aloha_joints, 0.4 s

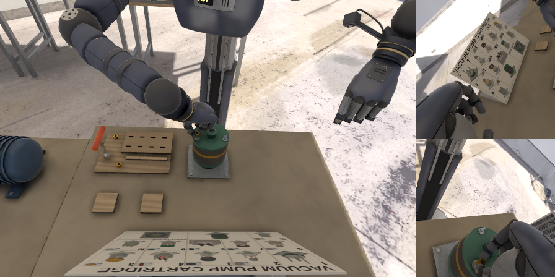R joints 70 13 -85 77 109 -83 -86, 428 37 1009, -3 1 -100, -83 55 3, 1, tips 15 36 124, 16 58 125, 7 45 63, -10 43 56, -22 42 51. L joints 39 102 -44 126 93 -43 3, 418 371 1150, 1 -1 -100, -91 42 -1, 15, tips 17 -26 106, 17 -68 108, 7 -44 74, -10 -40 66, -21 -39 59. Torso joints 838. Base. Camera 865 143 1490, -65 -11 -75, -23 97 6
[0.674, 1.784, -0.764, 2.191, 1.630, -0.756, 0.052, 0.15, 0.017, -0.026, 0.106, 0.017, -0.068, 0.108, 0.007, -0.044, 0.074, -0.010, -0.040, 0.066, -0.021, -0.039, 0.059, 1.216, 0.228, -1.478, 1.350, 1.906, -1.440, -1.503, 0.01, 0.015, 0.036, 0.124, 0.016, 0.058, 0.125, 0.007, 0.045, 0.063, -0.010, 0.043, 0.056, -0.022, 0.042, 0.051, 0.838, 0.000, 0.000, 0.000]

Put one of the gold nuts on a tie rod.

[0.674, 1.784, -0.764, 2.190, 1.630, -0.756, 0.052, 0.16, 0.017, -0.026, 0.107, 0.017, -0.068, 0.108, 0.007, -0.044, 0.074, -0.010, -0.040, 0.066, -0.021, -0.039, 0.059, 1.213, 0.229, -1.479, 1.352, 1.903, -1.438, -1.504, 0.00, 0.018, 0.053, 0.118, 0.019, 0.041, 0.119, 0.007, 0.045, 0.063, -0.010, 0.043, 0.056, -0.021, 0.041, 0.052, 0.838, 0.000, 0.000, 0.000]
